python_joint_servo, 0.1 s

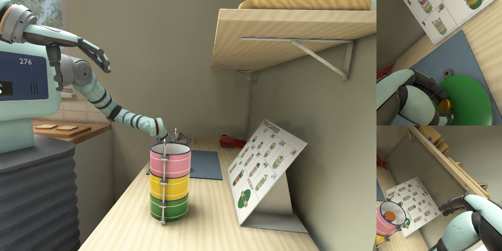R joints 66 56 -38 136 81 -75 65, 382 -26 1267, 27 32 -91, 58 70 42, 81, tips 13 -10 103, 20 89 104, 5 90 105. L joints -10 51 -5 109 39 -84 91, 350 485 897, 0 0 -100, -70 -71 0, 18, tips 13 -23 104, 20 -53 106, 5 -54 105. Torso joints 375. Base. Camera 768 -348 1259, -39 90 -19, 91 41 4
right.servo_j([1.160, 0.973, -0.671, 2.370, 1.410, -1.311, 1.143])
right.gripper.move(0.081)
right.move_thumb(0.013, -0.010, 0.103)
right.move_index(0.020, 0.089, 0.104)
right.move_middle(0.005, 0.090, 0.105)
left.servo_j([-0.183, 0.896, -0.081, 1.903, 0.686, -1.459, 1.587])
left.gripper.move(0.018)
left.move_thumb(0.013, -0.023, 0.104)
left.move_index(0.020, -0.053, 0.106)
left.move_middle(0.005, -0.054, 0.105)
torso.move(0.375)
base.move(0.000, 0.000, 0.000)

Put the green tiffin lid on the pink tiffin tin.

left.servo_j([-0.187, 0.908, -0.061, 1.931, 0.718, -1.493, 1.593])
left.gripper.move(0.002)
left.move_thumb(0.013, -0.029, 0.103)
left.move_index(0.019, -0.050, 0.105)
left.move_middle(0.005, -0.052, 0.105)
